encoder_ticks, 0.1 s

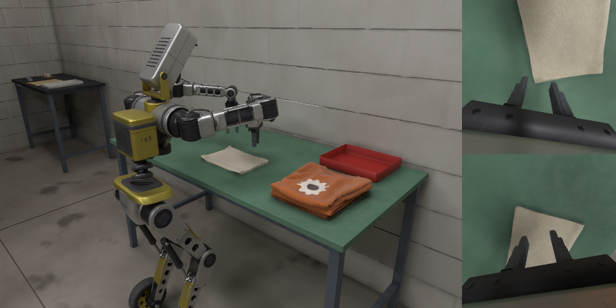R joints 99 27 -101 86 -82 83 -64, 492 -106 925, 0 0 -100, -85 -52 0, 40. L joints 96 23 -99 72 97 -85 -63, 535 116 924, 0 0 -100, -93 37 0, 40. Torso joints 372. Base. Camera -651 -1272 1506, 60 71 -36, 76 -65 -2
3173,2352,894,3026,1118,2995,1325,40,3142,2306,922,2872,3157,1076,1333,40,372,0,0,2048

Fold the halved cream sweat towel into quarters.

3173,2355,895,3028,1118,2995,1325,40,3142,2306,922,2871,3157,1075,1334,40,372,0,0,2009
